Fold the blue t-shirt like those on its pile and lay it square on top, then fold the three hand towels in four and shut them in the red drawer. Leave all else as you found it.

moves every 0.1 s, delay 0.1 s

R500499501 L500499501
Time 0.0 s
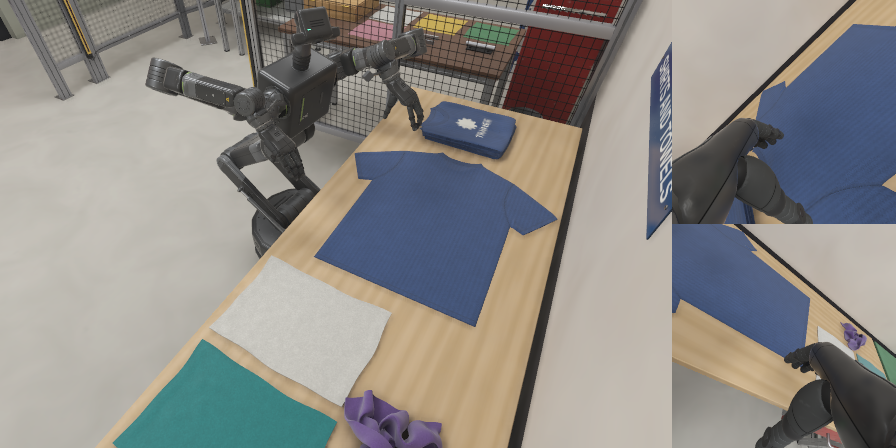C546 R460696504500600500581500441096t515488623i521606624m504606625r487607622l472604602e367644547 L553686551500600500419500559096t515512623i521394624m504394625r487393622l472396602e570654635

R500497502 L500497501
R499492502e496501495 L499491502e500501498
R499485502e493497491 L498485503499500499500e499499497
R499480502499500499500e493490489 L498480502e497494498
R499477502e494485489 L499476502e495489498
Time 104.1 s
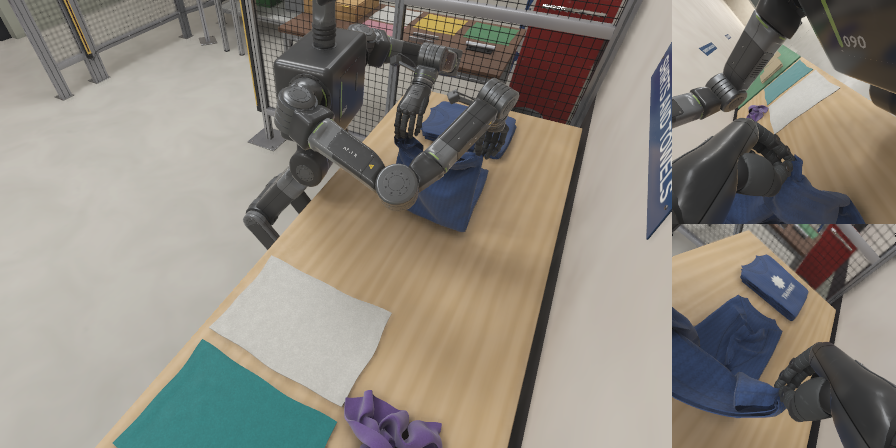C546 R596668481493599488548514587000t512551619i520557625m503558626r488551621l473553609e534653428 L547668508493599487548514587000t518450620i523441627m504447625r487452622l472449609e594655598

R485498473500505501500 L489499482500505500500 B501511524
R485499473500505501500 L490499481499505500500 B501511524
R485499474500505500500 L490499481499504500500 B500511524
R486499475500504500500 L490499482500504500500 B500510523
R486498477500504500500e481498482 L490498484500504500500 B500510522
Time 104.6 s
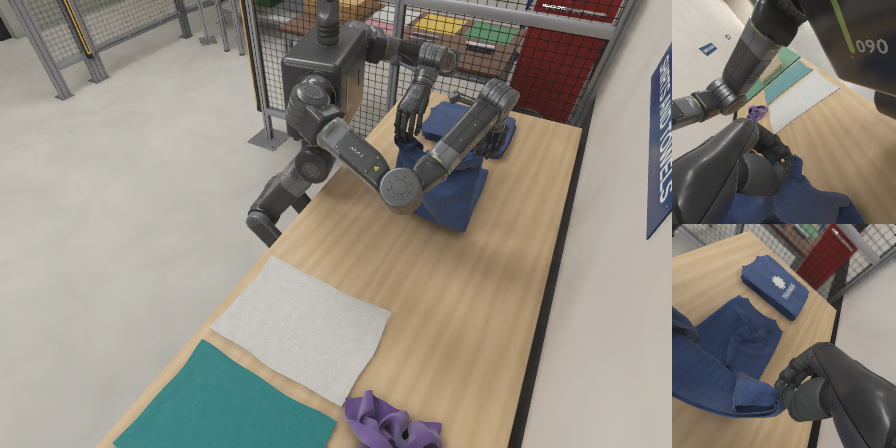C546 R596668481493599488548514587000t512551619i520557625m503558626r488551621l473552609e536655427 L547668508493599487548515587000t518450620i523441627m504447625r487452622l472449609e593656599

R486499477500504500500 L490499484500504500500 B501510521
R488499479499504500500 L492499485500504500500 B501509520
R490499481499504500500 L493499487499504500500 B501508518
R490499482500503500500 L493499488499503500500 B500508517
R490499485500503500500 L493499490500503499500 B500507514
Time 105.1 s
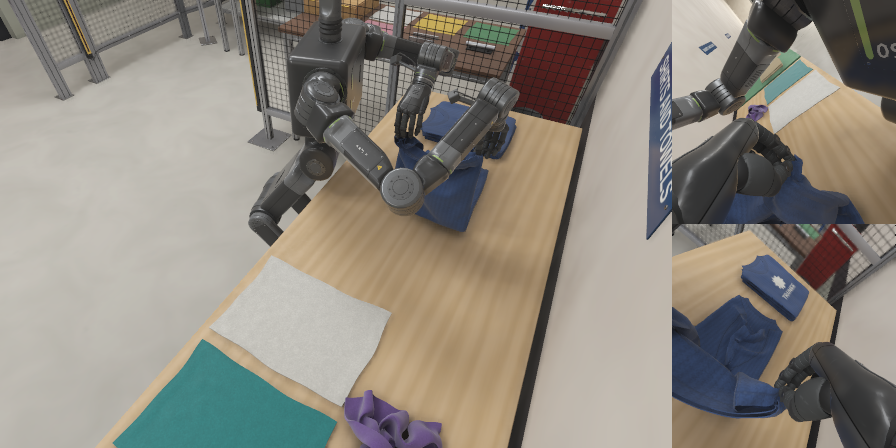C546 R596668481493599488548514587000t512551619i520557625m503558626r488551621l473552609e537655427 L547668508493599487548515587000t518450620i523441627m504447625r487452622l472449609e591655599

R492498488 L494499492500502499500 B500506512
R494498490500502500500 L495499493500502500500 B501505510
R495499493 L497499495 B500503508
R497499495 L498499497499501500500 B500502505
hold
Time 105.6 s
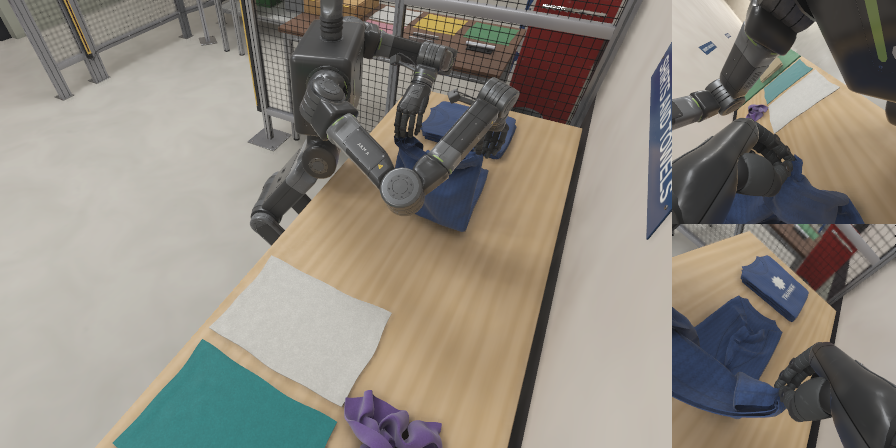C546 R596668481493599488547514587000t512551619i520557625m503558626r488551621l473552609e537655427 L547668508493599488547514587000t518450620i523441627m504447625r487452622l472449609e589655600

R498499500500501500500
L499499502500500500500
hold
hold
hold
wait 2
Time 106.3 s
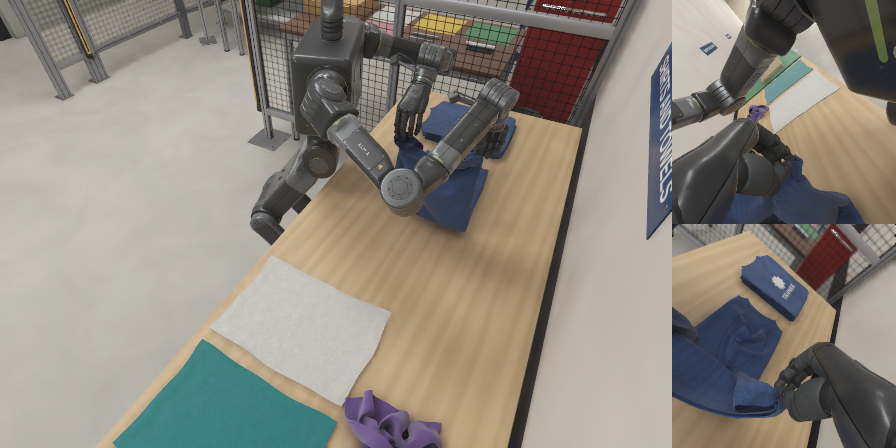C546 R596668481493599488548514587000t512551619i520557625m503558626r488551621l473552609e537655427 L547668508493599487547515587000t518450620i523441627m504447625r487452622l472449609e589655601

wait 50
R500499502 L500500502
R503503508499500500500 L503503508499500500500
R506508515 L506507515499500501500
R509510520498500501500 L509510519498500501500
R510511520 L510512520498500501500
R510512520498500501500 L510512521498501501500
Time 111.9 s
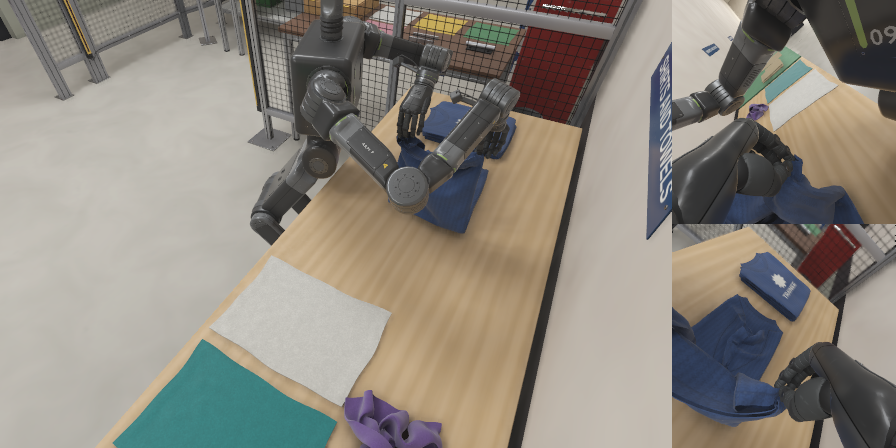C546 R599671487492599486547516587000t512551619i520557625m503558626r488551621l473552609e540656430 L551672514492599485547517586000t518450620i523441627m504447625r487452622l472449609e588658608

R509514520497500501500 L510513520
R510514521497501501500 L511515521498500501500
R510515521498501501500m502485493 L510515521498500502500
R510516522498500501500 L511516522498500501500
R511518522498500501500 L511518521498500501500
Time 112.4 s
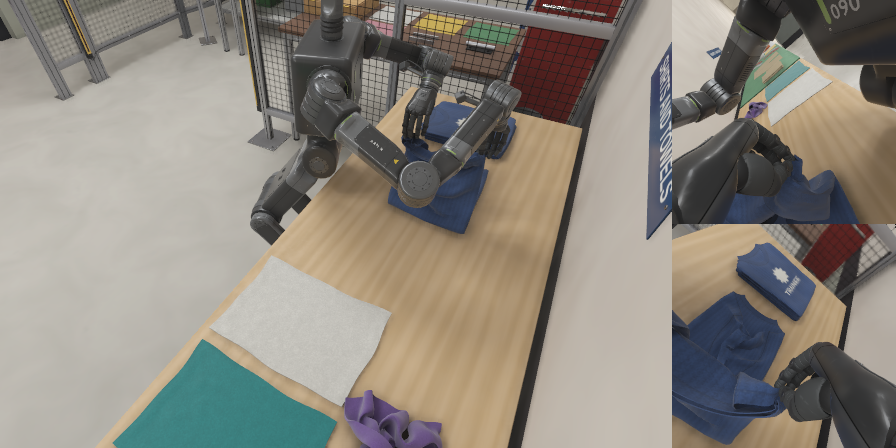C546 R605680497489598482548521585000t512551619i520557625m503558626r488551621l473552609e547659438 L556680524490598482547521586000t518450620i523441627m504447625r487452622l472449609e582665623

R511519521497500500500 L511519521498500501500
R510520521497500500500 L511520521498500501500
R510520521498500501500 L510521521498500502500
R510521521498500501500 L510522521497500502500
R511522521497500501500 L510523521497500501500
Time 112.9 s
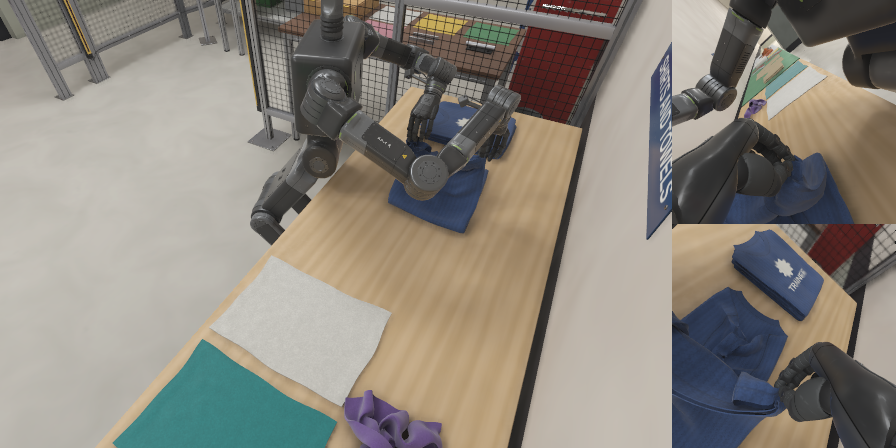C546 R611691508487597477547526584000t513551619i521557625m504558626r488551621l473552609e554662448 L563691536487597478547526585000t518450620i523441627m504447625r487452622l472449609e573670637

R510522520497500501500 L511523520498500501500
R510522520498500501500 L511522520498500501500
R510522520498500501500 L510521520498500501500
R510521520 L510521520498500501500
R511520520498500500500 L510521520498500501500
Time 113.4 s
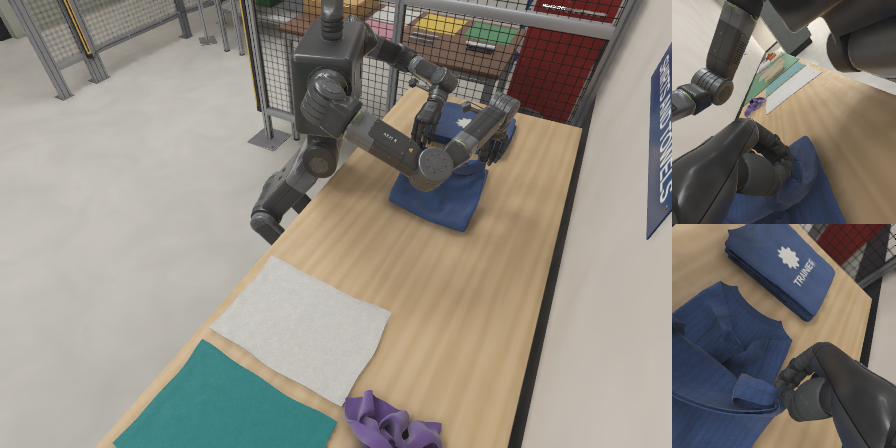C546 R617703519484595473546532583000t513551619i521557625m504558626r488551621l473552609e559665460 L569703547485595473546531583000t518450620i523441627m504447625r487452622l472449609e563673648

R510520520 L510521519
R510519519499500500500 L510520518499500501500
R509519518499500500500 L510519518499500501500
R509519518498500500500 L509519518499501501500
R509518517 L509518518499500500500e494499506
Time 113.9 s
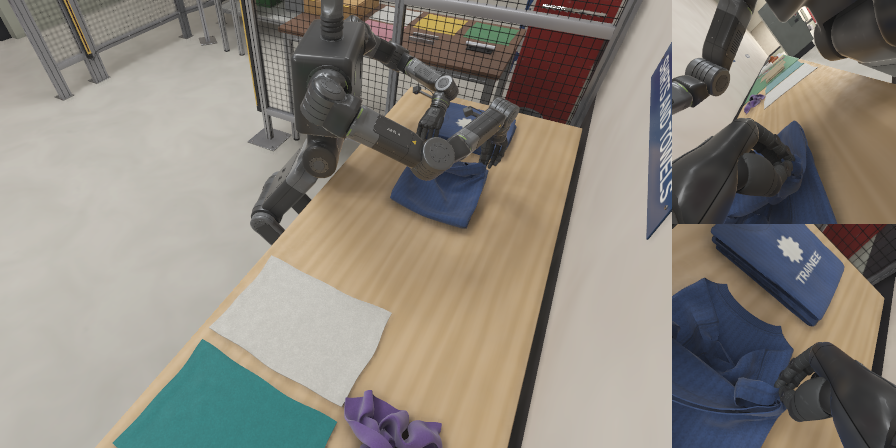C546 R623714530483594470546534582000t513551619i521557625m504558626r488551621l473552609e563667473 L575714557483594470546534582000t518450620i523440627m504447625r487452622l472449609e556675654

R508517517499500500500 L509517517499500500500e494499505
R508517516499500500500e505494524 L508517516499500500500e495501503
R508516515499500500500e506490524 L507516514499500501500
R508514513499500500500e506489525 L507515514499500501500
R506512513e504491524 L507512512
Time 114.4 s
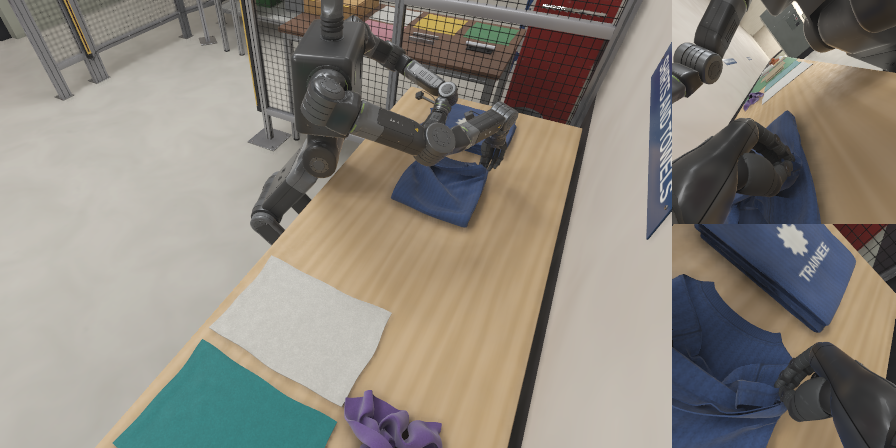C546 R628724539482593467545537581000t513551619i521557625m504558626r488551621l473552609e566665487 L579724566482593468545537581000t518450620i523440627m504447625r487452622l472449609e553675656

R504507508 L504508507
L500502502500500500500
hold
hold
hold
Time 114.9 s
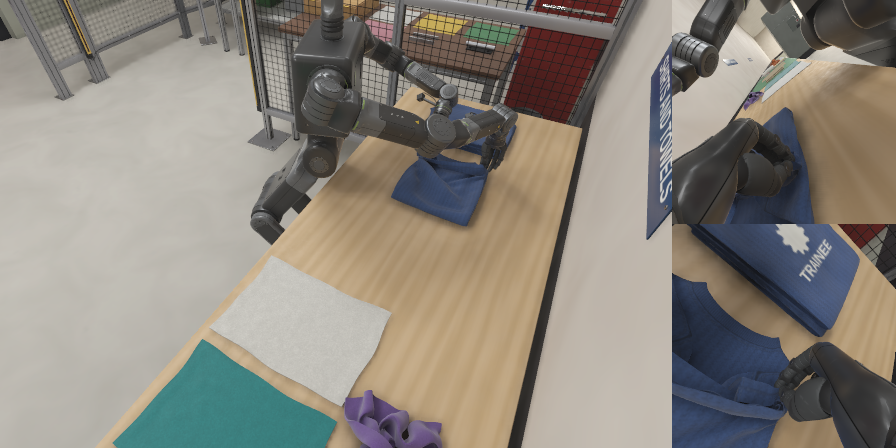C546 R630727542482593467545537581000t513551619i521557625m504558626r488551621l473552609e567662493 L581727569482593467545537581000t518450620i523440627m504447625r487452622l472449609e552676656

hold
hold
R500499500498500499500 L499500500498500501500
R501499500495500497500 L499501501496500502500
R502500501494501496500e502492507 L499501501496500502500
R503500501494501496500 L500501501496500502500
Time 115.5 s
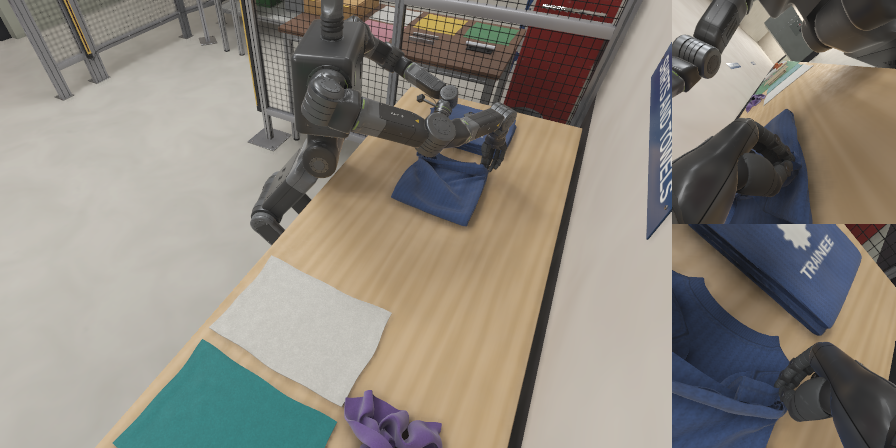C546 R631727542484592463546540579000t513551619i521557625m504558626r488551621l473552609e567662495 L581728569480591464544541580000t518450620i523440627m504447625r487452622l472449609e552677656

R504500501493500495500 L500501502495500502500
R503501501493500495500 L499502502495500503500
R503500501494500495500 L499501502495500503500
R503500501494501495500i499476489 L499501502495500503500
R503500501494501496500 L499501501495500502500
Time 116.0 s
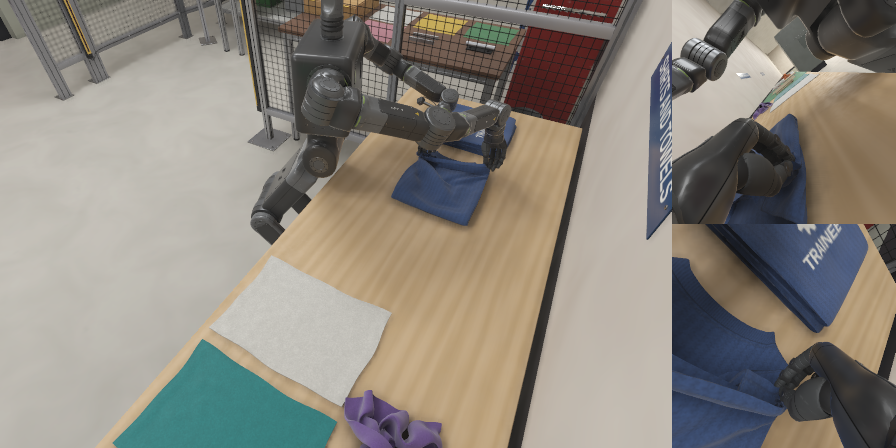C546 R633728542491588453550545574000t513552619i521558625m504558627r488551621l473552609e567659499 L581728570476586456542550575000t518449620i523440627m504447625r487452622l472449609e550679655

R503500501495500496500 L499501501496500502500
R501499500497500497500r500499500
hold
hold
hold
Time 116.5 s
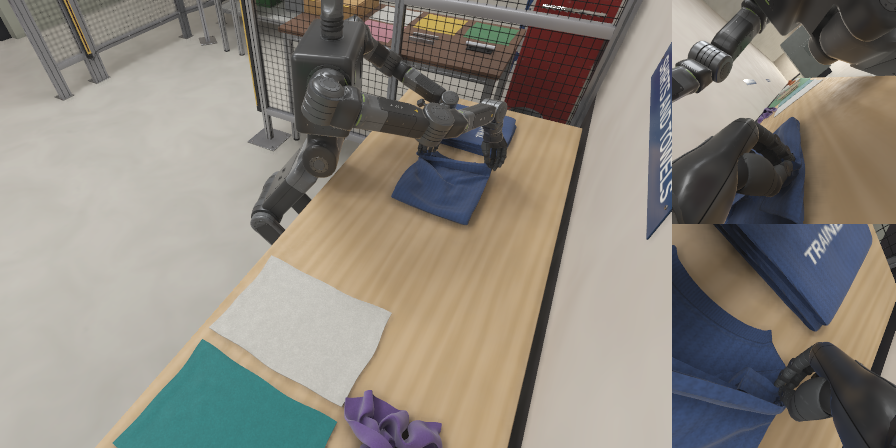C546 R635728543495585447553547570000t513551619i521557626m504558627r488550621l473552609e567659503 L581729570474584452541555573000t518449620i523440627m504447625r487452622l472449609e550680654

R499499499
hold
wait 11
R499499500502499500500t507523486i498479490m500487493r500502500l499502501 L499499500502500499500t503476485i497526488m501508495r500498500l500499501
R499499500504499499500t504503497i499493496m500498496r499510501l499509501 L499499500504500498500t500496497i498511495m500497499r499489501l499490501
R499499500506499498500t502479504i498510499m500510498r500518501l500516501 L500499500505500497500t498520503i499493498m500486500r499476502l499482501
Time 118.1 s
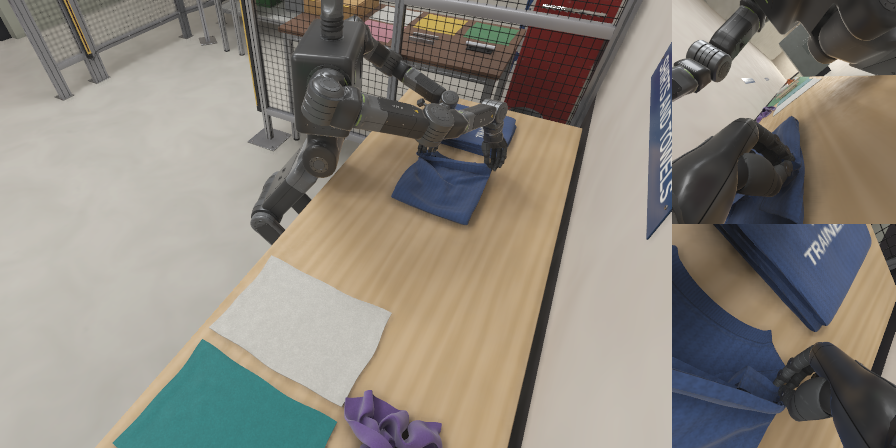C546 R635729543495586449552546572000t513552619i525555625m503558626r488551621l472554609e567659502 L581729571474585454541553574000t517450620i522440627m504447625r487451622l472448610e550680655

R499498500506498498500t502469505i496517501m501514499r500520500l500518500 L500498500506500496500t498529504i499488498m500486500r500482500l500480500
R499499500506498498500t504466506i498518501m501514500 L500498501506500496500t498533505i499487499m500482501r501491499l501488499
R499499501507499498500t501482503i499509501m500507501l500508499 L501498501506500497500t499518502i500491500m500490501r501494498l501492499
R499499502508499498500t500495501 L501498501507500497500t500505500i500497500m500495500l501496499
R499498502508498497500i500499500m500499500 L501498502507500496500
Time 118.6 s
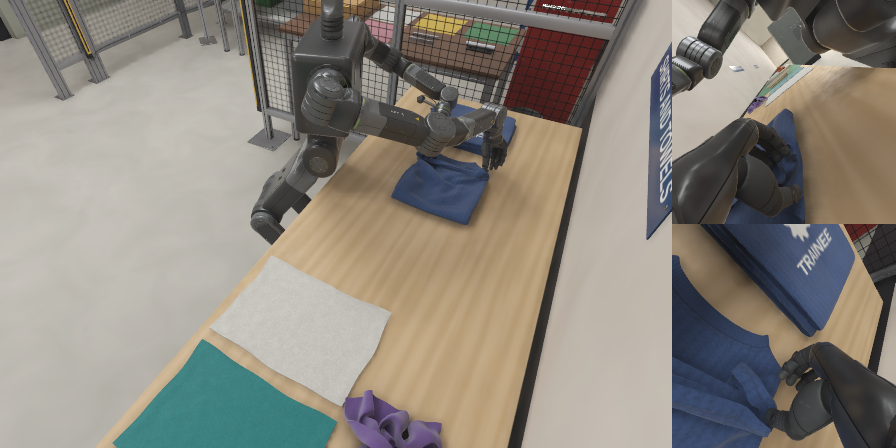C546 R635729544500591459552535578040t516519625i521574626m504574625r487573622l472574609e567661494 L582729572479591463544542579039t515481624i521427625m504427625r487430622l472427609e551677656

R500499502507498497500t499502500e499502487 L500499503506500496500t500498500i500501500
R500499502508499498500 L501499503506500496500
R500499503508499498500 L502499503506500496500
R501499504508498498500e498503492 L503499504506500496500
R501500504508498498500e499501493 L503500505507500497500
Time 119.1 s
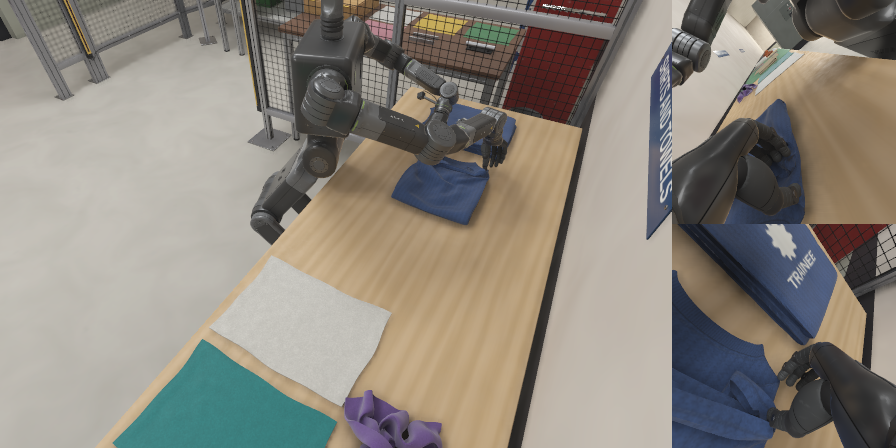C546 R636729546505596473551521583037t515521625i521573626m504573625r487573622l472575609e566664487 L583729574486596474547529583037t515479624i521428625m504427625r487427621l472425609e552675658

R501499505508499498500e498501493 L503499505507500497500
R501499505508499498500e497503494 L504499506506500496500
R501499505508499498500 L504499506506500496500
R501499506508499498500 L504499507506500497500
R502499506507499498500 L504499507506500497500
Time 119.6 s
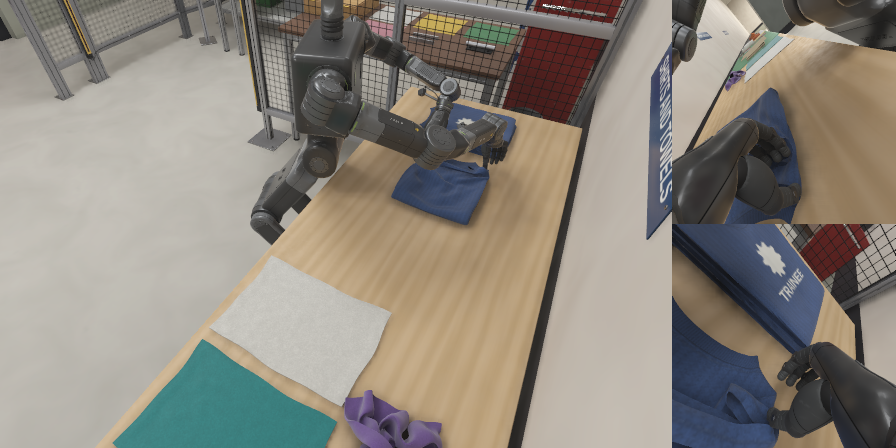C546 R637729550509599487549507587037t515521625i521573626m504573625r487573622l472575609e565665484 L586730578492599486548516586037t515479624i521428625m504427625r487427621l472425609e553672658

R503499507506499498500 L504499507507500496500
R503499509506499499500e500500506 L504498507507500496500
R502499509506500499500e502498506 L505497508506500496500
R503498508505500499500e501498507 L505498508506500497500
R503499508505499500500e501500510 L504498508506500497500
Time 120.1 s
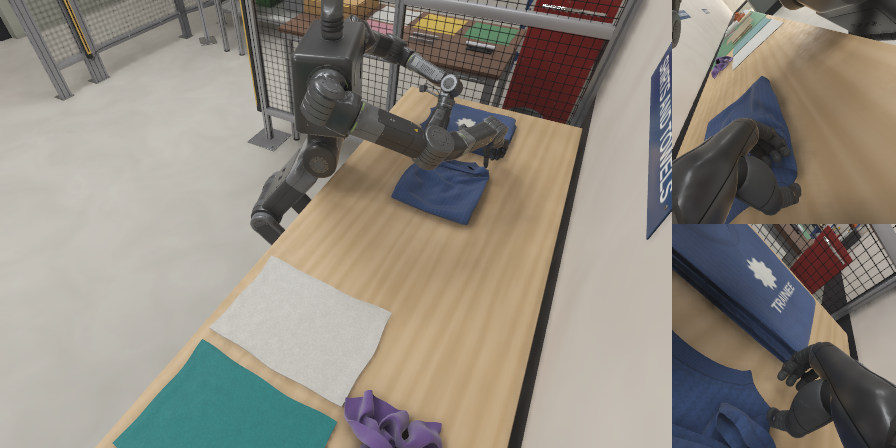C546 R639729555511599498548496587037t515521625i521573626m504573625r487573622l472575609e565666485 L589729583499600497549503587037t515479624i521428625m504427625r487427621l472425609e554669659

R503499508504499500500e500500510 L504498507505500497500
R501498505503500500500e501499506 L502498505
hold
hold
hold
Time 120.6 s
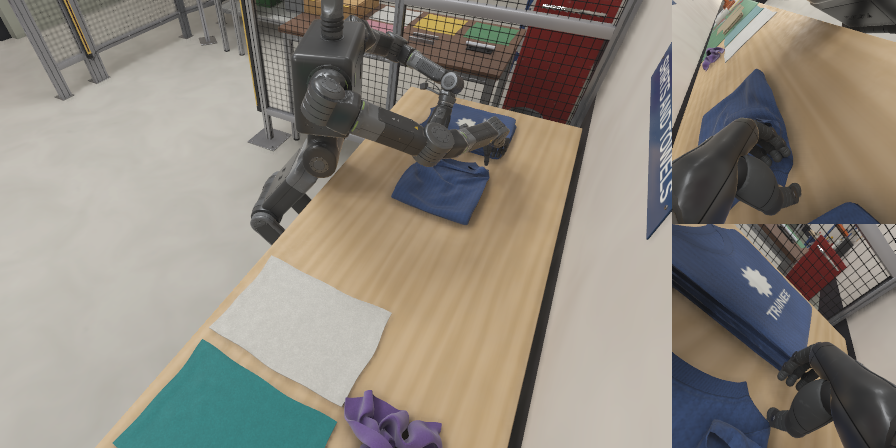C546 R640729558511599503548492587037t515521625i521573626m504573625r487573622l472575609e565666488 L591729586502600503549497587037t515479624i521428625m504427625r487427621l472425609e555668660

hold
hold
L499499498
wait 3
R499487499498500500500 L498488499500496500500e499492505
R499476499496501501500 L498478498499491501500e497487509
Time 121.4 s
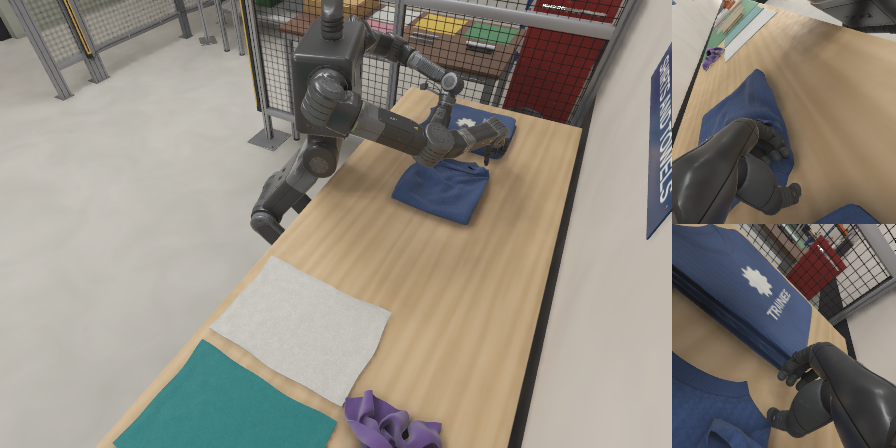C546 R640729558511599503548492587037t515521625i521573626m504573625r487573622l472575609e565666488 L591729585502600503549497587037t515479624i521428625m504427625r487427621l472425609e555668660

R498472499495501502500 L498475498498489501500
R497475499496500502500 L498478498498488501500
R497480497497500502500 L498484498499488500500
R497485495 L499490498500487500500
R495488493500500502500 L499493498500486500500
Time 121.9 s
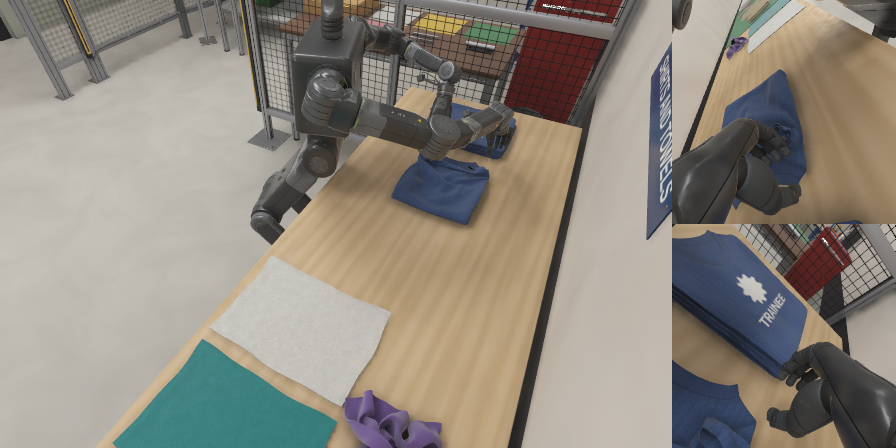C546 R640718557508600496549499587037t515521625i521573626m504573625r487573622l472575609e568658486 L590719585500600500531500595037t515479624i521428625m504427625r487427621l472425609e552662664

R494489491501500502500 L498493497500486500500
R493489489 L498493497500486500500
R491490489501500501500 L498494497500486500500
R491491487501500502500 L499494498500485500500
R490492485502500502500 L499495497500485499500
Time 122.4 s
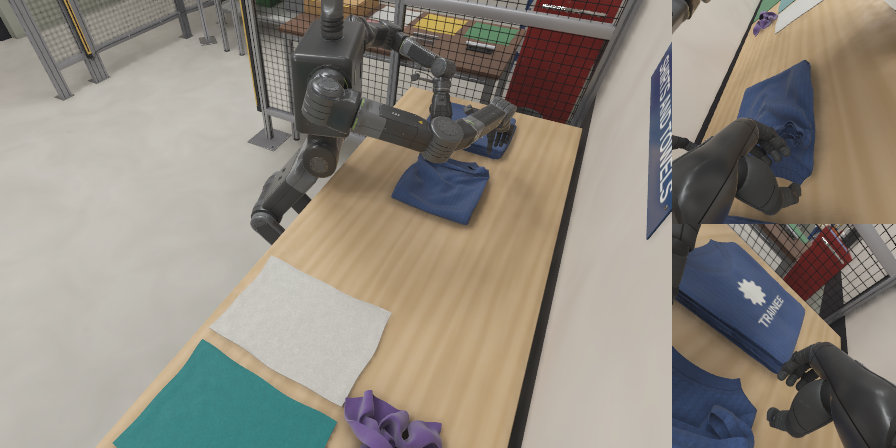C546 R637712553506600497549500587037t515521625i521573626m504573625r487573622l472575609e568656479 L590716584500600500506500600037t515479624i521428625m504427625r487427621l472425609e548659668

R489493484501500502500 L499496497500485499500
R488494484501500502500 L499496497500484500500
R489495485501500502500 L499497497500484500500
R489497485501500502500 L499497497500484500500
R490498485 L499498497500484500500
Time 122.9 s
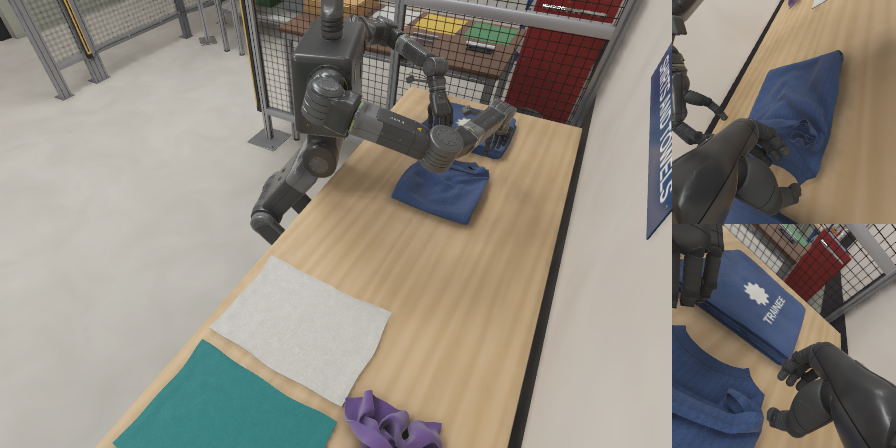C546 R631709545502600499549500587037t515521625i521573626m504573625r487573622l472575609e565656469 L590714582500600500477500597037t515479624i521428625m504427625r487427621l472425609e545657670

R491498486501500501500 L499499497500484499500
R491499487e496498486 L499499496500484499500
R491499488 L499499496500484500500
R491499488 L499499496500485500500
R491499487 L499499496500485500500
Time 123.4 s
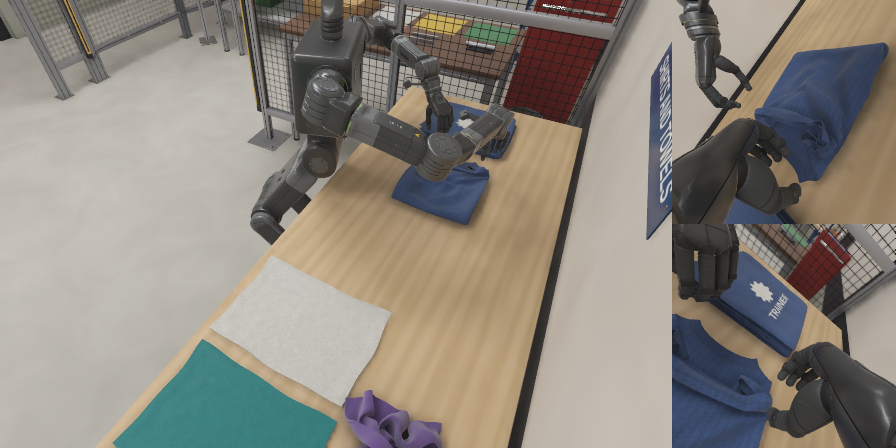C546 R627709538501600500549500587037t515521625i521573626m504573625r487573622l472575609e563656460 L590714581500600500449500586037t515479624i521428625m504427625r487427621l472425609e544657671

R492499487 L499499496500485500500
R492500488 L499499497501485500500
R492500489 L499499497501485499500
R492500489 L499499496500486499500
R493500490 L499499496500487500500
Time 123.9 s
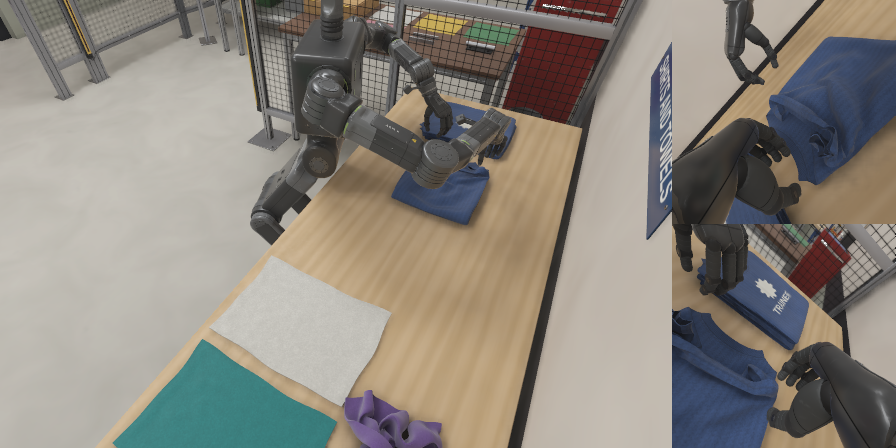C546 R623709532501600500549500587037t515521625i521573626m504573625r487573622l472575609e559656453 L590714579500600500427500569037t515479624i521428625m504427625r487427621l472425609e544662669

R493500490 L500499497500487500500
R493500490 L499499497500487500500
R493500490 L499499496500488500500e506509492
R494500491 L499499496501489500500
R495500491 L499499497501490500500
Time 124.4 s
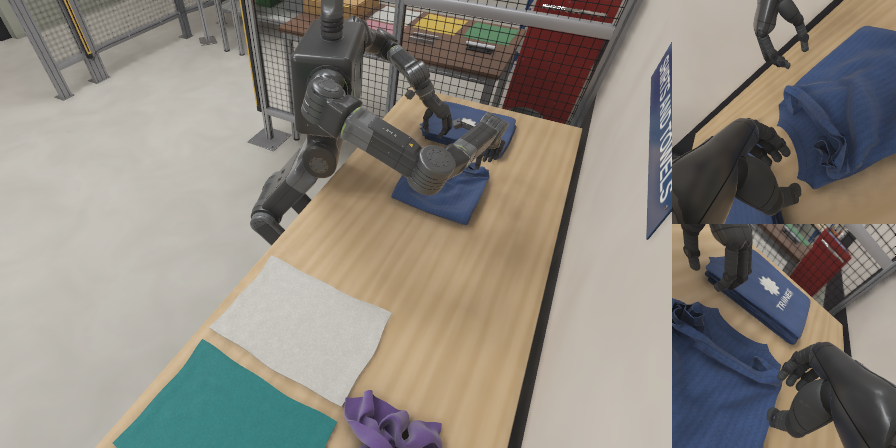C546 R620710527501600500549500587037t515521625i521573626m504573625r487573622l472575609e556657448 L591714578500600500413500549037t515479624i521428625m504427625r487427621l472425609e545668666

R496500495 L499499498
L499499499500498500500
hold
hold
R500500500499500501500 L497499496500496500500
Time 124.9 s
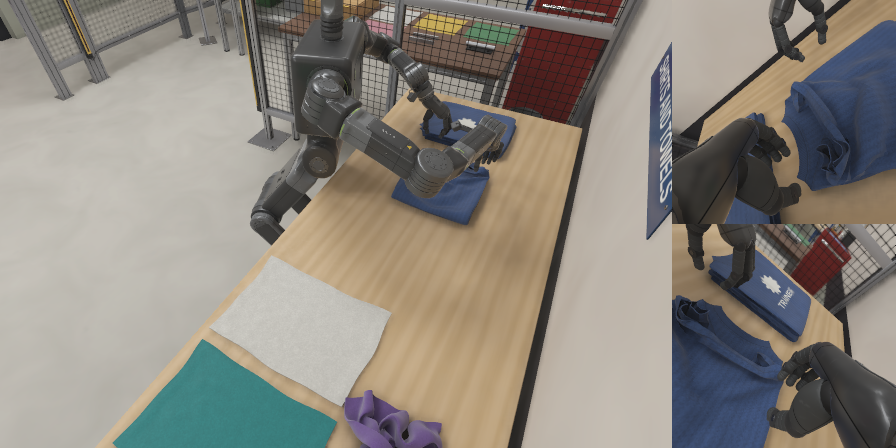C546 R618710525501600500549500587037t515521625i521573626m504573625r487573622l472575609e555657446 L591714577500600500409500540037t515479624i521428625m504427625r487427621l472425609e547670664

R500500500498500501500 L496499493501492501500
R500501500498500501500 L495499491501490502500
R500501501498499501500 L496499491500489502500
R500501501498499501500 L495499490500488502500
R500501501498500501500 L494500490500487503500
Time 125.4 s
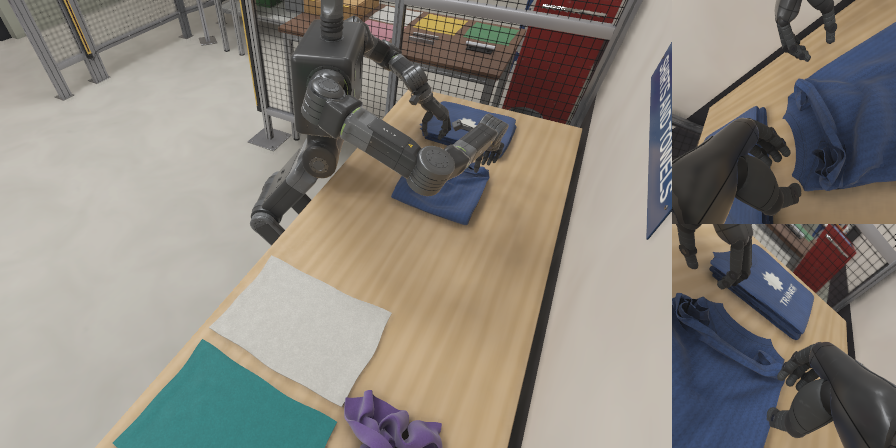C546 R619711525499600497549503587037t515521625i521573626m504573625r487573622l472575609e556657448 L589714574497600500404498527037t515479624i521428625m504427625r487427621l472425609e550677658

R500502501498500501500 L494500489501486503500
R500502502498500501500 L494500489501486503500
R500502502497500501500 L494499488500486503500
R501503501497500502500 L494500488500486502500
R501503501497500502500 L493500488501486502500
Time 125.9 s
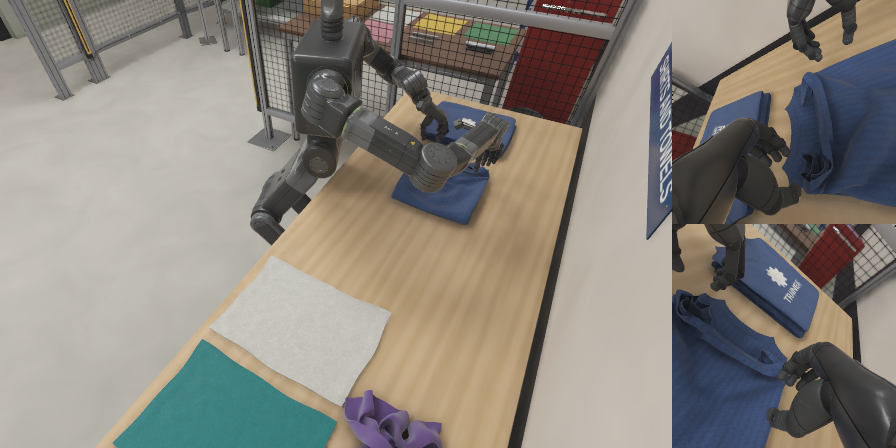C546 R619713526496600493548508587037t515521625i521573626m504573625r487573622l472575609e558656451 L586714569492600499400492502037t515479624i521428625m504427625r487427621l472425609e554686645

R500503502498500501500 L493501488501485503500e510510473
R500503502498500501500 L493500487500485504500e527488481
R500504502497500502500 L492500487500485504500e543466488
R500504503496500502500 L493501488500485504500e542461488
R500504503495500502500 L493501488498486504500e530471486
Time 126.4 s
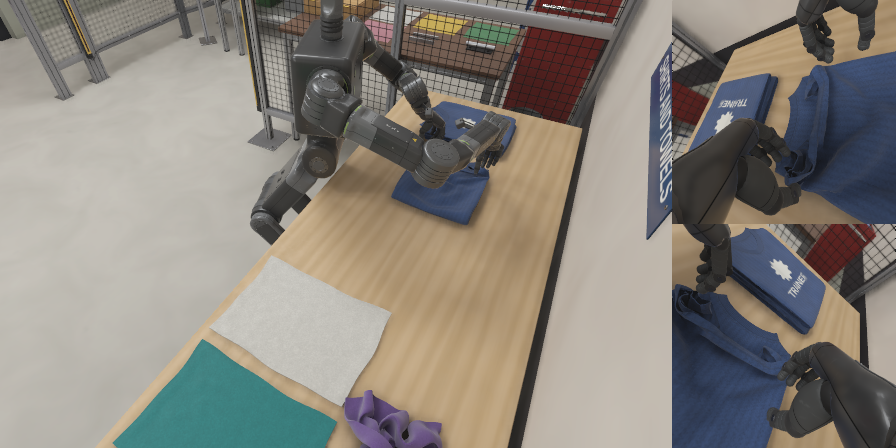C546 R620715527493599488548514587037t515521625i521573626m504573625r487573622l472575609e560656455 L583715562487599496404486475037t515479624i521428625m504427625r487427621l472425609e565684634

R499504503495500502500 L491501486497486505500e521481484
R498504504495500502500 L490502486497486505500e517487482
R499503504495500502500 L491502486498487505500e512492483
R499505503495500503500 L492504487498487505500e508496485
R500505503496500502500 L494504490497487505500e506496489
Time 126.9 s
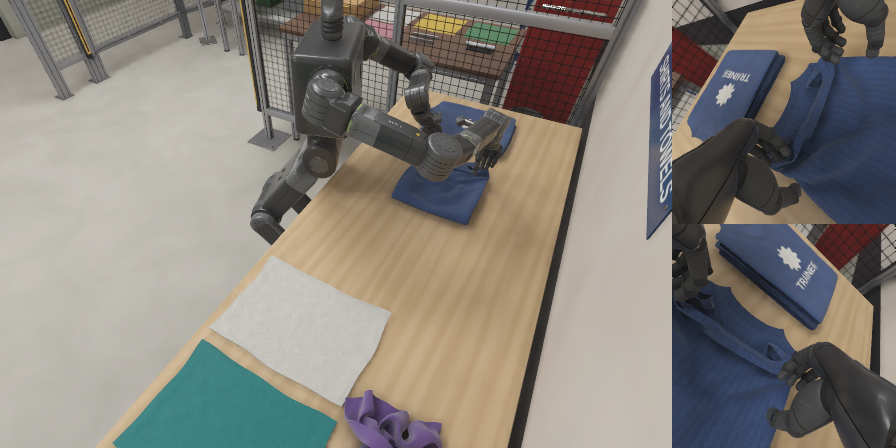C546 R620718528489597479547524585037t515521625i521573626m504573625r487573622l472575609e563655461 L578717555481597488415477452037t515479624i521428625m504427625r487427621l472425609e577674625

R499507504496500502500 L495505493497488505500e505496494
R500509504496500502500 L497506497498491504500e502497499
R500511504497500502500 L500508500498493503500e500497503
R501516504497500502500 L502512502498495503500e501494507
R501518503 L503514503498497502500e502492507
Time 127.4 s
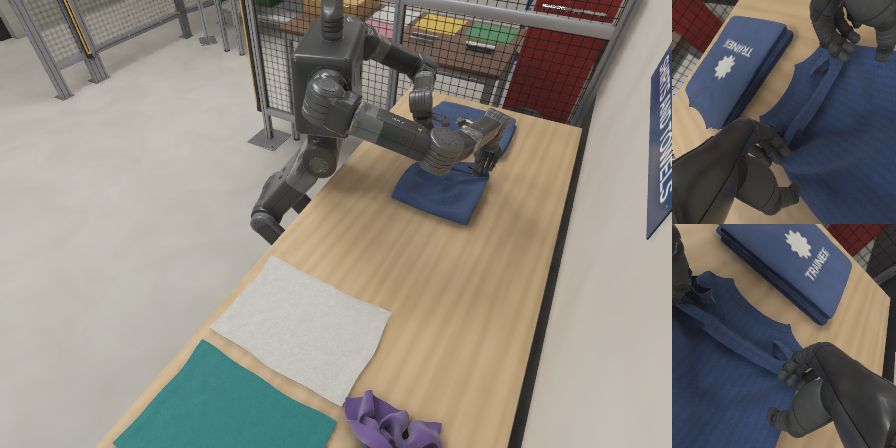C546 R620723530484595472546532583037t515521625i521573626m504573625r487573622l472575609e565656468 L577720551476595480428469438037t515479624i521428625m504427625r487427621l472425609e579672622

R500511502499500500500 L502509502e502494505
L500502501500499500500
R499499500
L499499499500500500500
hold
